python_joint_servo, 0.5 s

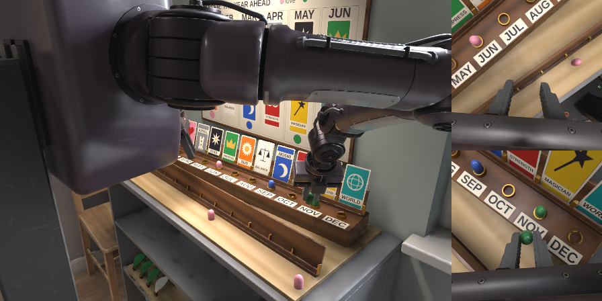R joints 82 54 -108 108 -38 -15 -86, 512 -138 1006, 36 34 -87, 66 -75 -2, 17. L joints 94 76 -110 123 -56 -8 -91, 428 243 1054, 24 -24 -94, -70 -71 0, 38. Torso joints 891. Base. Camera -176 -530 1428, 65 67 -36, 71 -71 -2
right.servo_j([1.439, 0.944, -1.884, 1.883, -0.660, -0.254, -1.499])
right.gripper.move(0.017)
left.servo_j([1.640, 1.321, -1.912, 2.149, -0.975, -0.137, -1.592])
left.gripper.move(0.038)
torso.move(0.891)
base.move(0.000, 0.000, 0.000)

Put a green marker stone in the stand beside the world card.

right.servo_j([1.430, 0.998, -1.924, 1.662, -0.540, -0.024, -1.743])
right.gripper.move(0.000)
left.servo_j([1.641, 1.322, -1.912, 2.150, -0.977, -0.137, -1.592])
